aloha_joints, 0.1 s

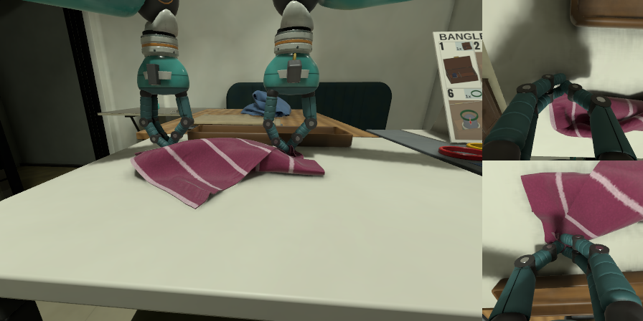R joints 114 58 -75 93 94 -88 -16, 553 -135 27, -1 0 -100, 22 98 0, 0, tips 0 -6 146, 12 5 147, -12 5 147. L joints 115 45 -73 75 -89 91 -46, 600 83 27, -1 1 -100, -21 -98 0, 0, tips 0 5 144, 12 -3 146, -12 -4 146. Torso joints 334. Base. Head -6 18. Camera 182 -10 118, 95 -10 -31, -11 -99 0
[2.003, 0.777, -1.275, 1.317, -1.562, 1.593, -0.804, 0.00, 0.000, 0.005, 0.144, 0.012, -0.003, 0.146, -0.012, -0.004, 0.146, 1.983, 1.008, -1.317, 1.629, 1.637, -1.540, -0.282, 0.00, 0.000, -0.006, 0.146, 0.012, 0.005, 0.147, -0.012, 0.005, 0.147, 0.334, 0.000, 0.000, 0.000, -0.109, 0.313]

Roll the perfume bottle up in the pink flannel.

[2.035, 0.799, -1.256, 1.347, -1.536, 1.633, -0.776, 0.00, 0.000, 0.009, 0.144, 0.012, -0.007, 0.146, -0.012, -0.008, 0.147, 1.983, 1.009, -1.316, 1.631, 1.637, -1.540, -0.282, 0.00, 0.000, 0.018, 0.131, 0.012, -0.015, 0.137, -0.012, -0.016, 0.137, 0.334, 0.000, 0.000, 0.000, -0.109, 0.313]
